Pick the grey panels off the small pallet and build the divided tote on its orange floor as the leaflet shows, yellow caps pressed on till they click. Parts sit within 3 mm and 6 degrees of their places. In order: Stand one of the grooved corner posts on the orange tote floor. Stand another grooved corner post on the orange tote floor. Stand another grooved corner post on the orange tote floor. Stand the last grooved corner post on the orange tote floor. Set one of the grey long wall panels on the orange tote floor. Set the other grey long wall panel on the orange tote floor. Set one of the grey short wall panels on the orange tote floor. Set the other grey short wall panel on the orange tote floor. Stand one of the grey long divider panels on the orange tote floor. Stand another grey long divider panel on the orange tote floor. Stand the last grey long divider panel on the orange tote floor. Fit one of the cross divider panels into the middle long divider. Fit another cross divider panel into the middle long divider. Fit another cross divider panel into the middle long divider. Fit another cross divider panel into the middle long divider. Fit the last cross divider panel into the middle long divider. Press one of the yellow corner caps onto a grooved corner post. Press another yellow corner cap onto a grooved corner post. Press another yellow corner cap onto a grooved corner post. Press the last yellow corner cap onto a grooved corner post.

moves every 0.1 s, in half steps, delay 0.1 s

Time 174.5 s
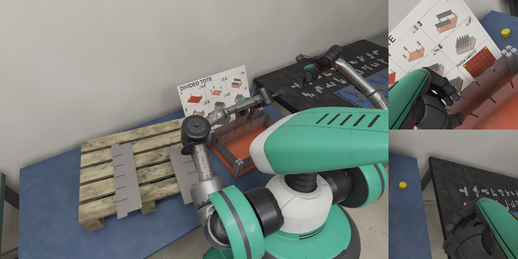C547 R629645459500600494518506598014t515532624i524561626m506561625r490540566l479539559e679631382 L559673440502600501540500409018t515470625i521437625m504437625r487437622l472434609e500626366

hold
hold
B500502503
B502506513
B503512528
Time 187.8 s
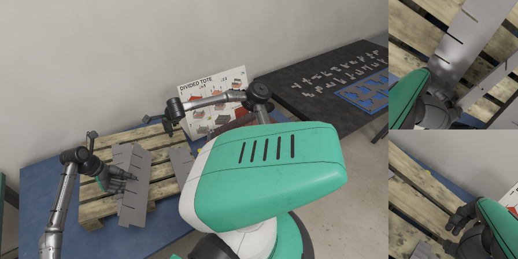C547 R474665405502600495463506593013t515533624i523561625m507561625r490540566l478540559e562626414 L441667349586550506550414496000t516461624i521446626m504447624r487452621l472449610e422640263

R577500579500502500500 L528480557502516533500
R579498580 L529480555502516533500t499490497
R579500580502502501500 L531484551504518534500
R579498580503504499500 L533484548505518532500
R578498578 L534486546508518532500
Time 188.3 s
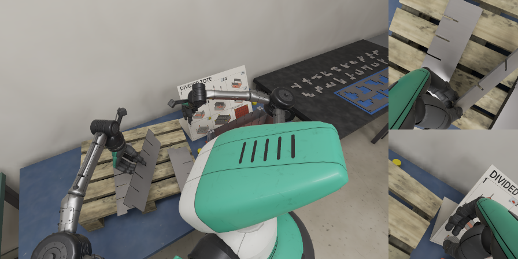C547 R494664425502600495465505593013t515533624i523561625m507561625r490540566l478540559e586632411 L447663363568573495572432485000t516461624i521446626m504447624r487452621l472449610e427631280

R578498578 L534488542508518532500
R573498575500502500500 L535490540508518532500
R547498547 L537490536509518533500
R518500517 L538492535509518533500e526468531
R502500501 L537494532512518532500
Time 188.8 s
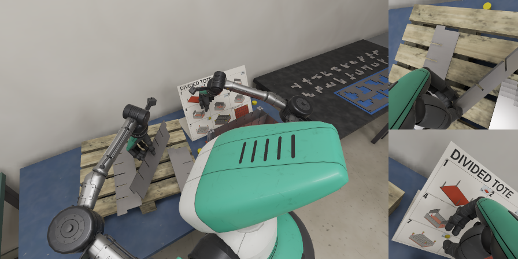C547 R512664444502600495467505594013t515533624i523561625m507561625r490540566l478540559e600638405 L455661374542590490585457469000t516461624i521446626m504447624r487451621l472449610e433624291

L538496530513518530500
L539496528513518530500
L540498527513518530500
L540498527516518529500
L537500525515516527500
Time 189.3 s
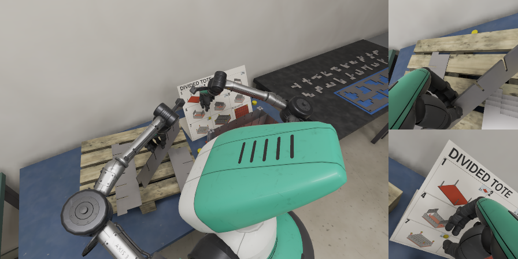C547 R512664444502600495467505594013t515533624i523561625m507561625r490540566l478540559e600638405 L463661383514599495586485452000t516461624i521446626m504447624r487451621l472449610e440618297

L524498515509510516500
L509498505503504506500
hold
hold
hold
